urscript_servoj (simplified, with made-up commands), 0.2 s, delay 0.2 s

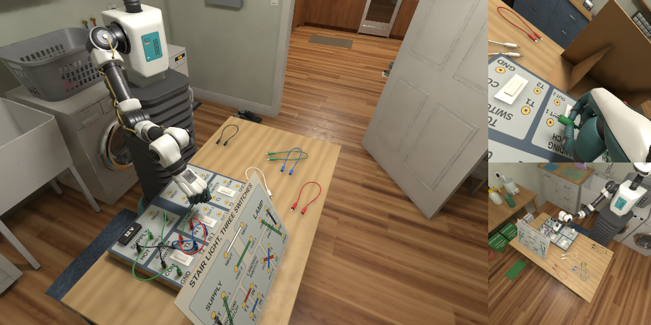R joints 37 10 74 15 -73 -11, 628 -299 96, 2 -1 -100, 99 14 2, 0, tips 18 36 105, 19 57 108, 6 44 63, -10 42 57, -22 41 51. Torso joints 445. Base. Camera 1116 -679 830, -45 58 -67, 77 63 3
servoj([0.6414, 0.1832, 1.2981, 0.2661, -1.2806, -0.1946])
rq_move(255)
set_thumb([0.018, 0.036, 0.105])
set_index([0.019, 0.057, 0.108])
set_middle([0.006, 0.044, 0.063])
set_ring([-0.010, 0.042, 0.057])
set_little([-0.022, 0.041, 0.051])
set_torso([0.445])
set_base([0.000, 0.000, 0.0000])

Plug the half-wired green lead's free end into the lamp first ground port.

servoj([0.6091, 0.2096, 1.5996, 0.3251, -1.3879, -0.4473])
rq_move(254)
set_thumb([0.020, 0.052, 0.097])
set_index([0.022, 0.042, 0.097])
set_middle([0.006, 0.045, 0.063])
set_ring([-0.011, 0.042, 0.057])
set_little([-0.021, 0.041, 0.051])
